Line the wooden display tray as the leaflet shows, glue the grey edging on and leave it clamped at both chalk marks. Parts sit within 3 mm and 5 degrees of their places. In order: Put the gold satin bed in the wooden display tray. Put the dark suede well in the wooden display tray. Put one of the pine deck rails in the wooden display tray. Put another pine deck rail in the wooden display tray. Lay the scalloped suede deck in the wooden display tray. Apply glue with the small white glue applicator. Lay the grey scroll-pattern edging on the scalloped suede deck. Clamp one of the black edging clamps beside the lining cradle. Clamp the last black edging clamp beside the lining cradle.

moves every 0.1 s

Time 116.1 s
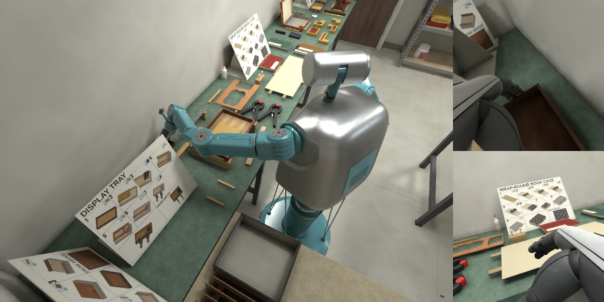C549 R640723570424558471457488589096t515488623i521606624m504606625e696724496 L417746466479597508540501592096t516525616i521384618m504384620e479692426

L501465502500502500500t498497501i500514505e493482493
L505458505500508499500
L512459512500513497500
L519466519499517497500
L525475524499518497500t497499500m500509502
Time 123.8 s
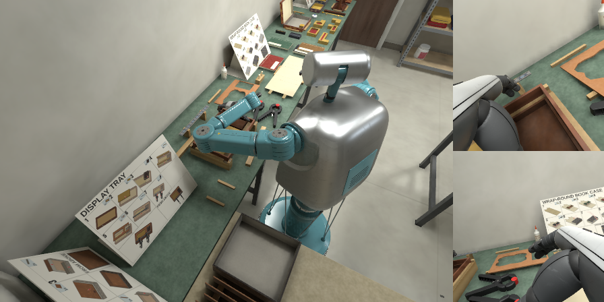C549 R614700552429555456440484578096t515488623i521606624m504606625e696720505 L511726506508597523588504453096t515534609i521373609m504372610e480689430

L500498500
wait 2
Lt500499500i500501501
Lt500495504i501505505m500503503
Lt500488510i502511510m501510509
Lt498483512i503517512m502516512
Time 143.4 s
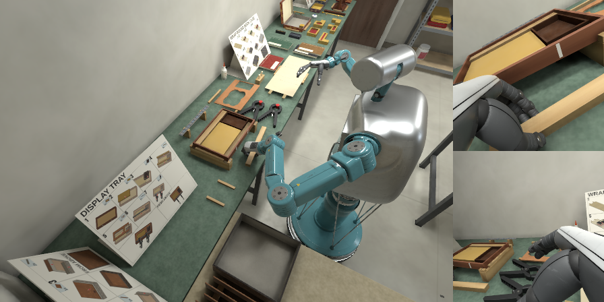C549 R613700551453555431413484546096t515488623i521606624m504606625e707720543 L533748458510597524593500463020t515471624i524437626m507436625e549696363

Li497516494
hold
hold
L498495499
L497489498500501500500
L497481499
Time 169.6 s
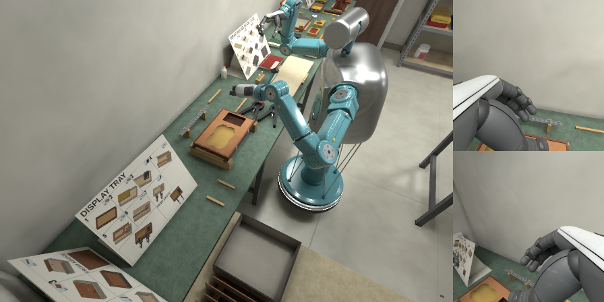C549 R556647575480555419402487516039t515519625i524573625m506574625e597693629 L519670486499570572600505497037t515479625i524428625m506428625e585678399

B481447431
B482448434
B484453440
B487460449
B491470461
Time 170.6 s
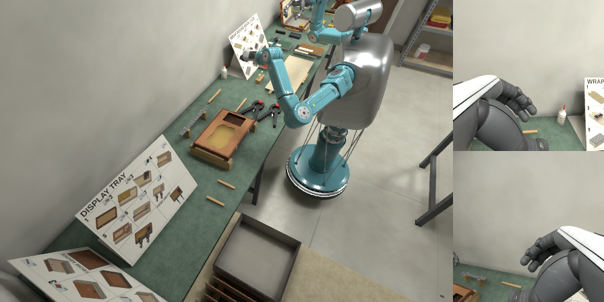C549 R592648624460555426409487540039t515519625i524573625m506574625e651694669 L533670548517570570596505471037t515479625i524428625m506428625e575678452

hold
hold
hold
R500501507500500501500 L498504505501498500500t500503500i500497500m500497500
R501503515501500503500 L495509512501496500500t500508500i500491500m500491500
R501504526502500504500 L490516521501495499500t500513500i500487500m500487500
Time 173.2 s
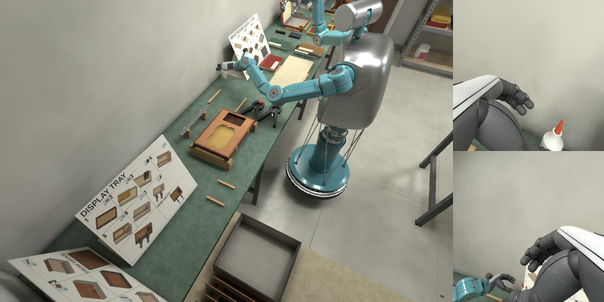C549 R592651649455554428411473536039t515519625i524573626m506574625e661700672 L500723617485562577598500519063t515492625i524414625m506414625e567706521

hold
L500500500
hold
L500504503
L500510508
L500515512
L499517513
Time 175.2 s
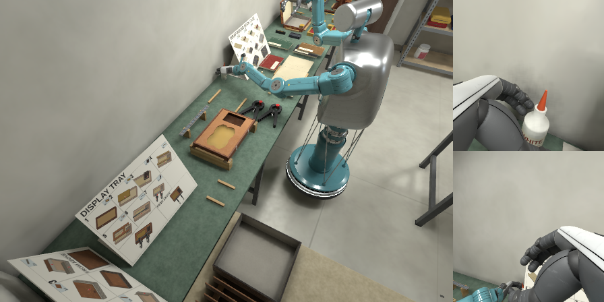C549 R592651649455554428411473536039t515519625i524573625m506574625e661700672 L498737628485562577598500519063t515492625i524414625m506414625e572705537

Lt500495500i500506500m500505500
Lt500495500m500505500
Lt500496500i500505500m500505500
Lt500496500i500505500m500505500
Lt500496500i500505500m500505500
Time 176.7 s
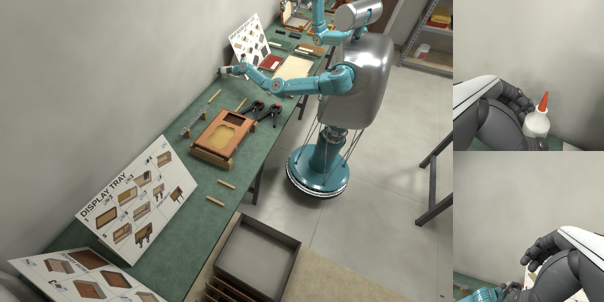C549 R592651649455553428411473536039t515519625i524573626m506574625e661700672 L498738628485562577598500519031t515477624i524431625m506431625e572705536

Lt502478494i498510497m500511496
Lt502478494i499512497m500512496
hold
hold
R494501497500499498500 L500494500
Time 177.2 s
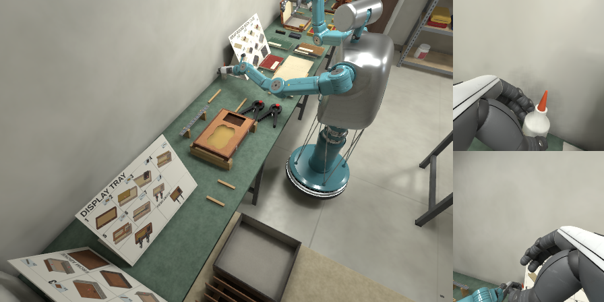C549 R592651649456554428410474536039t515519625i524573625m506574625e661700672 L498737628485562577598500519029t515477624i524432625m507432625e572705536

R486502493500498496500 L500486500
R477503488500498494500 L499477499
R469505484501499493500 L498470497501500501500e490493490
R463506481501499492500 L498462487500503506500
R462507481502500491500 L498460476499506510500
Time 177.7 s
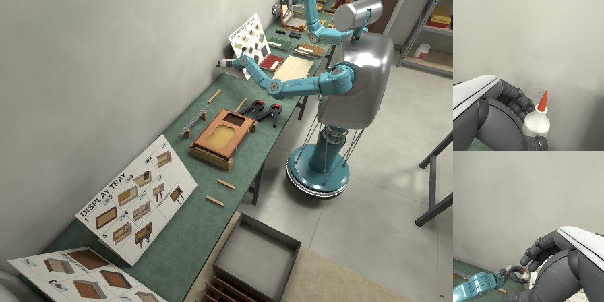C549 R577654641465560428407485532039t515519625i524573625m506574625e652695669 L497722624484561577598506516029t515477624i524432625m507432625e568703531

R470506484503501492500 L497463465499508512500
R481504490502501495500 L497468458500508512500
R491502496501501498500 L497473453500508512500e489499443
L497477451499508511500e492495442
R500500499500500500500 L497479449499508511500e496492443
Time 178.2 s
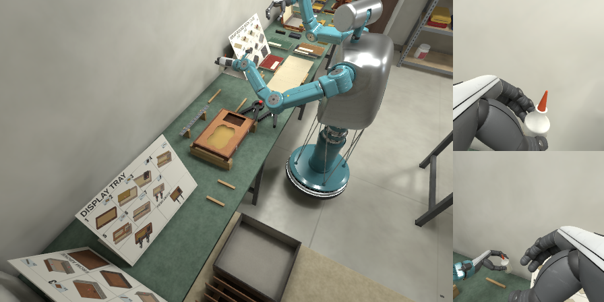C549 R570656637469564430406490533039t515519625i524573625m506574625e645690666 L496707601481559579596527503029t515477624i524432625m507432625e562703504

L497480448498507512500e500489444
R500500500 L497482448496507514500e503486446
L497484450495507515500e505483449
L497487454494506515500
L497489458492505516500
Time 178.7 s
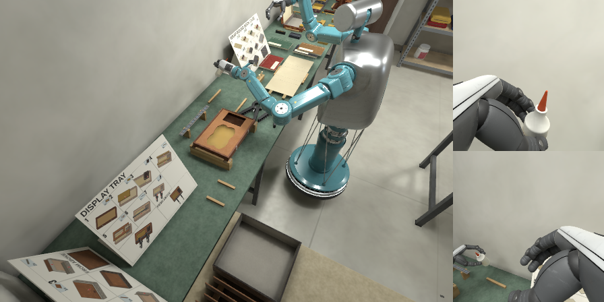C549 R570656637469564430406490533039t515519625i524573625m506574625e645690666 L495698575474560576585551488029t515477624i524432625m507432625e565696476

L498491463491505516500
L498493466491505516500
L498494469491504516500
L499496472491504516500
L500497474490503515500
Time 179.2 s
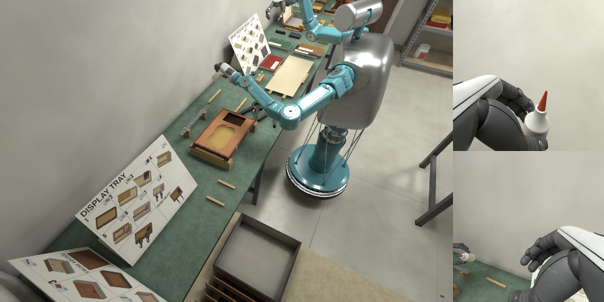C549 R570656637469564430406490533039t515519625i524573625m506574625e645690666 L494695557461563567565570472029t516477624i524432625m507432625e570689461

L499498475490503515500
L499498476490503516500
L499498476490503516500
L500499476490502516500
L500500476490502515500
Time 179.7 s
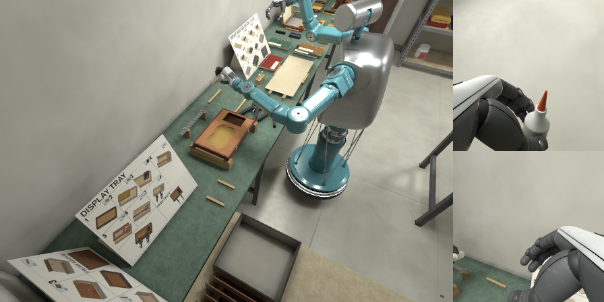C549 R570656637469564430406490533039t515519625i524573625m506574625e645690666 L493694544446562557542579455029t516477624i524432625m507432625e576685453

L499500476490502515500
L499499475490502516500
L500501475489502516500
L500501475489502515500
L499501475489501515500
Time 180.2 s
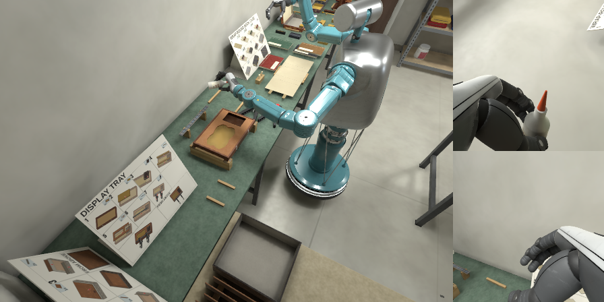C549 R570656637469564430406490533039t515519625i524573625m506574625e645690666 L492694530431555548517576438029t516477624i524432625m507432625e582684446

L499502475489501515500
L499502474489501515500
L499502474489501515500
L500502475489501515500
L500503475489501515500
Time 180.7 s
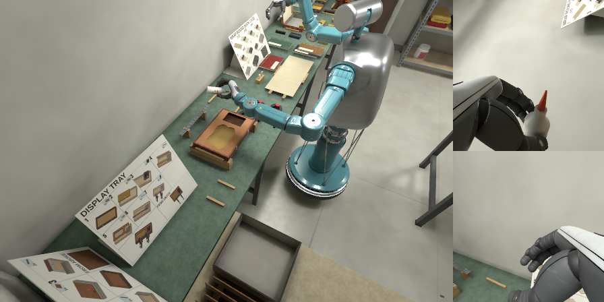C549 R570656637469564430406490533039t515519625i524573625m506574625e645690666 L492695516418542539496563423029t516477624i524432625m507432625e589684441

L500503474489500515500e512509494
L500503473489500515500e513510494
L499503469488499515500
L499502467488499515500
L500502462488498514500
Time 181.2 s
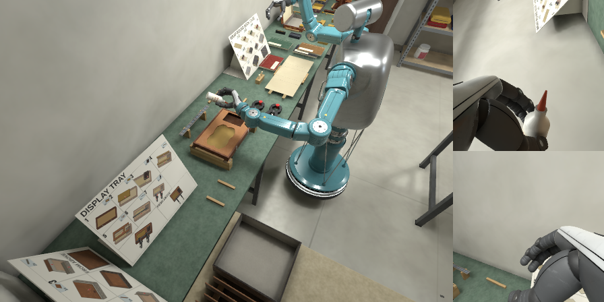C549 R570656637469564430406490533039t515519625i524573625m506574625e645690666 L492696500409526531482542411029t516477624i524432625m507432625e595689438

L500502457487497513500
L500501452487496512500
L500499449488495510500
L500499447490494507500
L501499447492493505500
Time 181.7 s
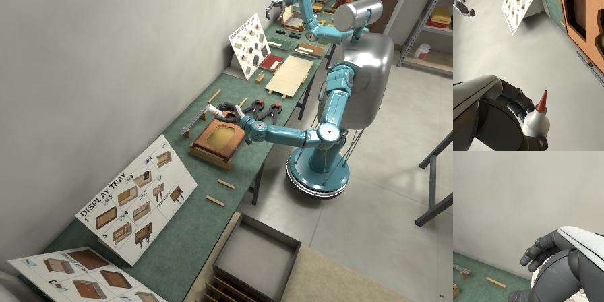C549 R570656637469564430406490533039t515519625i524573625m506574625e645690666 L492695473403515519484518403029t516477624i524432625m507432625e604692435

L501503449492492504500
L501507452493492503500
L501509463494494502500
L501510476496495502500
L500506489498497501500
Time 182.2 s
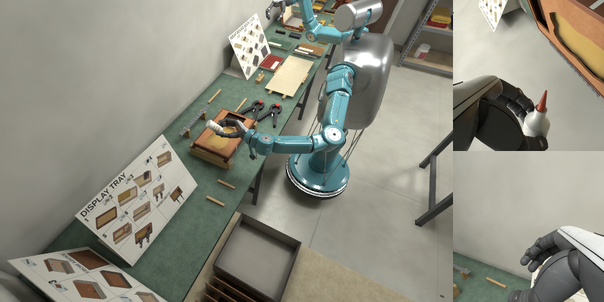C549 R570656637469564430406490533039t515519625i524573625m506574625e645690666 L493699452401511506495507400029t516477624i524432625m507432625e608694434

hold
hold
L499511495498498501500
L499523489496496502500
L499530488496495503500
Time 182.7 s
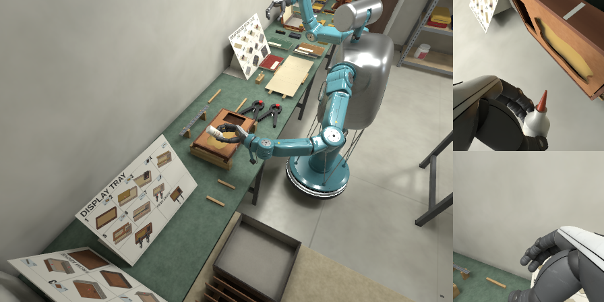C549 R570656637469564430406490533039t515519625i524573625m506574625e645690666 L492706449400510502498503400029t516477624i524432625m507432625e609696435

L500530493496495503500
L500527497498496503500
L500521499499498502500
L500516499
L500514500
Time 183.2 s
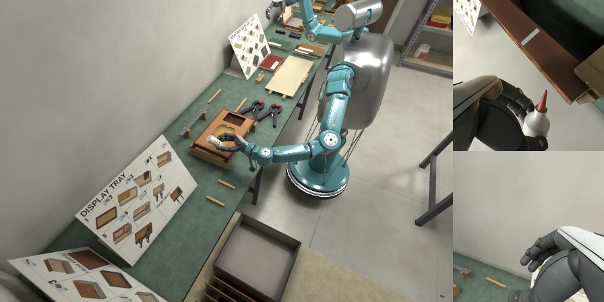C549 R570656637469564430406490533039t515519625i524573625m506574625e645690666 L492718447400506497503500400029t516477624i524432625m507432625e610704438

L502510503
L504506507
L506503510
L506501511
L507500512
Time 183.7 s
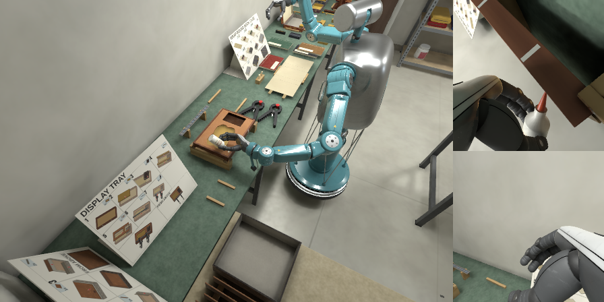C549 R570656637469564430406490533039t515519625i524573625m506574625e645690666 L495720452400506497503500400029t516477624i524432625m507432625e612706439

L507500512
L507500512
L507499512
L507499512
L508500512
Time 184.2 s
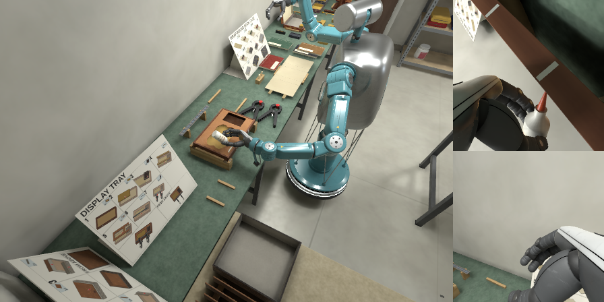C549 R570656637469564430406490533039t515519625i524573625m506574625e645690666 L498720459400506497503500400029t516477624i524432625m507432625e617707438

L507500512
L507500512
L507500513
L507500512
L507500512
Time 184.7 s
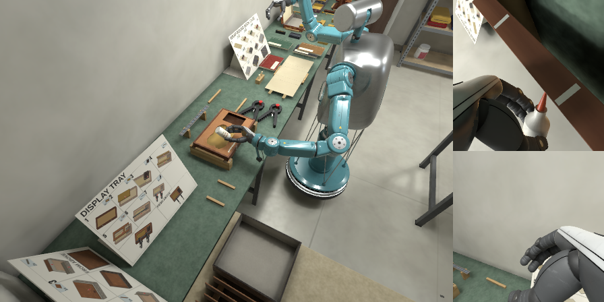C549 R570656637469564430406490533039t515519625i524573625m506574625e645690666 L502720465400506497503500400029t516477624i524432625m507432625e621708438

L507500512
L507500513
L507500512
L507500512
L507500512
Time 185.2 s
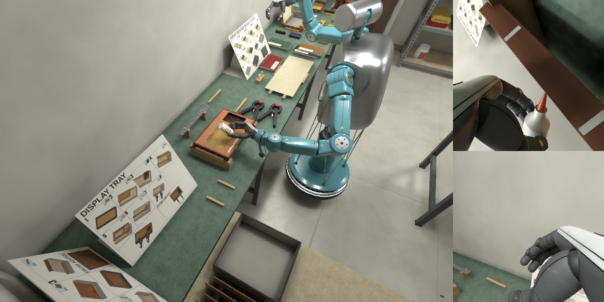C549 R570656637469564430406490533039t515519625i524573625m506574625e645690666 L506720472400506497503500400029t516477624i524432625m507432625e624708437

L507500513
L507500513
L507499512
L507499512
L507500512
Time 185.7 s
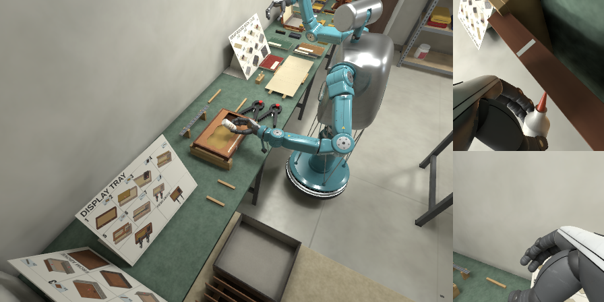C549 R570656637469564430406490533039t515519625i524573625m506574625e645690666 L509720478400506497503500400029t516477624i524432625m507432625e626708437

L507500512
L507500512
L507500512
L507500512
L507500512
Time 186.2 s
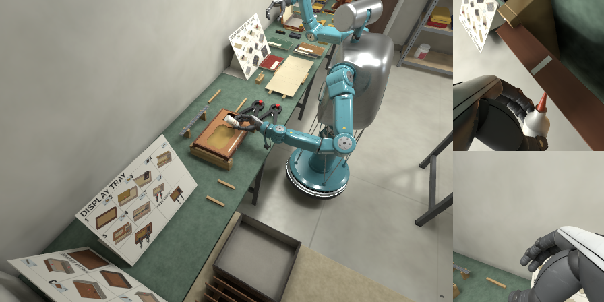C549 R570656637469564430406490533039t515519625i524573625m506574625e645690666 L513720485400506497503500400029t516477624i524432625m507432625e628707436

L507500512
L507500513
L507500513
L507499512
L508500512
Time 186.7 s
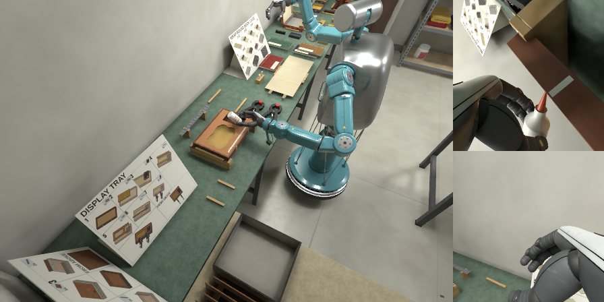C549 R570656637469564430406490533039t515519625i524573625m506574625e645690666 L517720492400506497503500400029t516477624i524432625m507432625e628707436

L508500512
L507500512
L506499512
L507500512
L507500513
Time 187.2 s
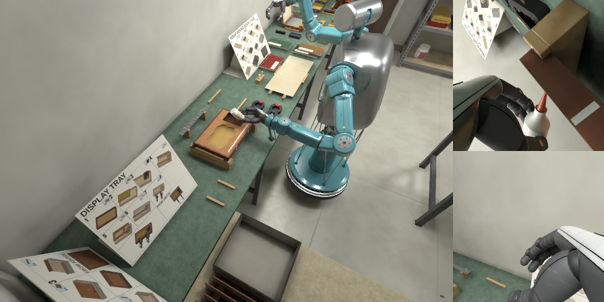C549 R570656637469564430406490533039t515519625i524573626m506574625e645690666 L520720498400506497503500400029t516477624i524432625m507432625e628706436

L507500512
L506499512
L504497508
L502495504
L501496501
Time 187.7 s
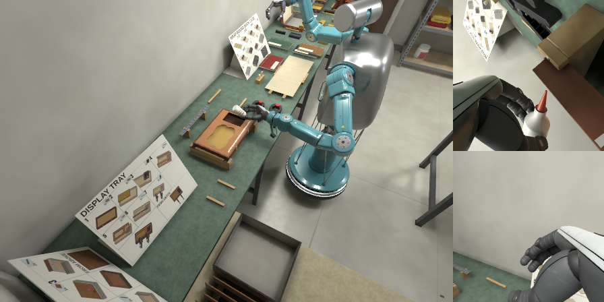C549 R570656637469564430406490533039t515519625i524573625m506574625e645690666 L523719502400506497503500400029t516477624i524432625m507432625e627705435

hold
hold
hold
L500494499
L500487499
L499481501503500498500
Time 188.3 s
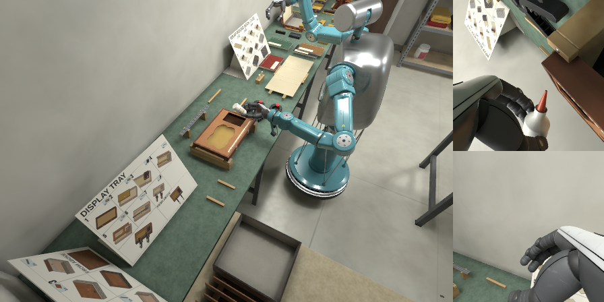C549 R570656637469564430406490533039t515519625i524573625m506574625e645690666 L523715502400506497503501400029t516477624i524432625m507432625e626702434

L499478502507500496500
L499479505511500494500
L497482508515500492500
L496486512516501491500
L495489514516501491500
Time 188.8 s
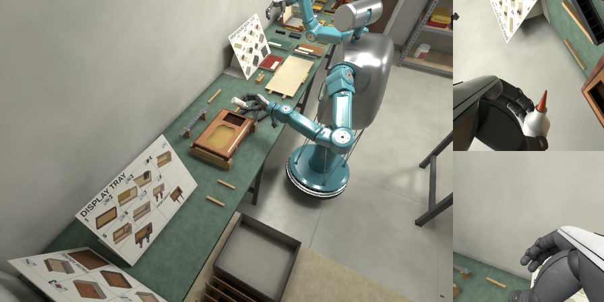C549 R570656637469564430406490533039t515519625i524573626m506574625e645690666 L521706507402520501504524403029t516477624i524432625m507432625e621696432

L494491515516500491500
L494493517516500491500
L494495518516501491500
L493496519516501491500
L493496520516501491500
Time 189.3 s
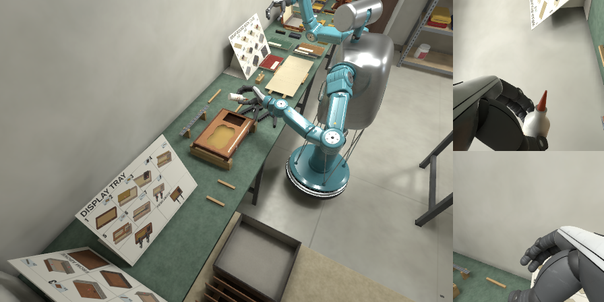C549 R570656637469564430406490533039t515519625i524573626m506574625e645690666 L518704516407535510509551414029t516477624i524432625m507432625e613700435

L493497521516501491500
L493498522516501490500
L492498522516501490500
L493498522516502490500
L493499523516503490500
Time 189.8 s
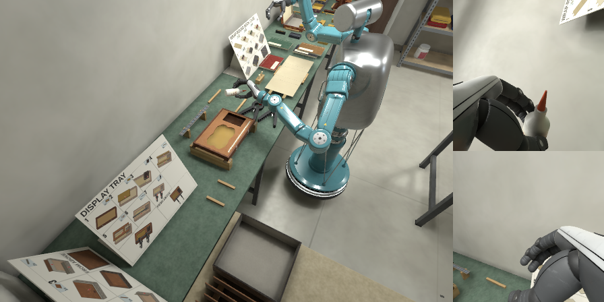C549 R570656637469564430406490533039t515519625i524573625m506574625e645690666 L514703529415546525519571433029t516477624i524432625m507432625e603707442

L493499523515504490500
L493499523515504489500
L494499524515504489500
L494499525514505489500
L494500525514505489500
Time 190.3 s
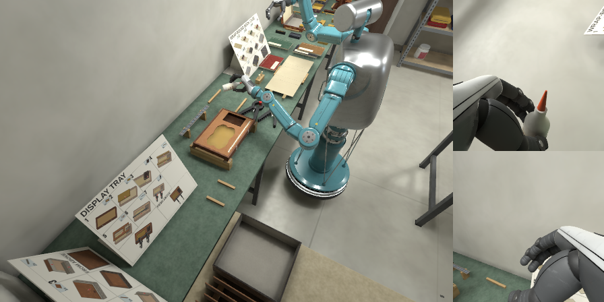C549 R570656637469564430406490533039t515519625i524573625m506574625e645690666 L510703542427552544530582452029t516477624i524432625m507432625e595713451

L494500524514506489500
L494500525514506489500
L494501526513506489500
L494501527513506488500
L494501527513506488500
